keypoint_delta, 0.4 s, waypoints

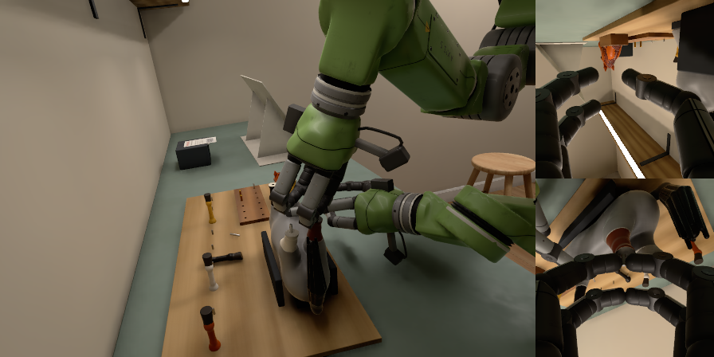R 21 209 373, -31 93 18, -51 0 -86, 2, tips 19 -9 130, 18 9 130, -18 7 130, -18 -7 130. L 85 279 526, -59 21 77, -80 -6 -60, 21, tips 18 4 145, 18 -33 147, -18 -33 146, -18 109 122. Base. Camera 359, -5 38 92, 99 12 0

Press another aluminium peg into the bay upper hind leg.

R497475504506499513493499490t500493500i500507500m500508500r500492500 L500513499501506500509499505t500500500i500500500m500500500r500498502 B500500500
